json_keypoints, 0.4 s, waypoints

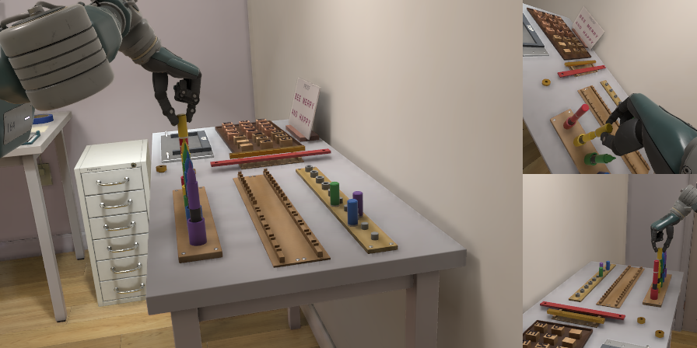R 411 15 990, 2 2 -100, 84 54 3, 5, tips 15 33 124, 16 61 125, 7 45 63, -10 43 56, -22 42 51. Base. Camera 526 -985 1177, 3 95 -30, 100 -5 -7
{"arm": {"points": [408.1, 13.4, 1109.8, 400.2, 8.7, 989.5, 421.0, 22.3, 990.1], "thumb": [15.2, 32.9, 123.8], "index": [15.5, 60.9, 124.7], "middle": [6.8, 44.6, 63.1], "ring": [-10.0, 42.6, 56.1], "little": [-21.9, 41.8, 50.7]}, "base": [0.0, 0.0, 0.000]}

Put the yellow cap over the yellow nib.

{"arm": {"points": [408.5, 13.2, 1085.4, 402.6, 10.0, 965.2, 419.3, 20.8, 965.7], "thumb": [15.7, 37.4, 122.8], "index": [16.0, 56.9, 123.7], "middle": [6.8, 44.6, 63.0], "ring": [-10.1, 42.8, 56.0], "little": [-21.6, 41.8, 50.6]}, "base": [0.2, 0.5, 0.000]}
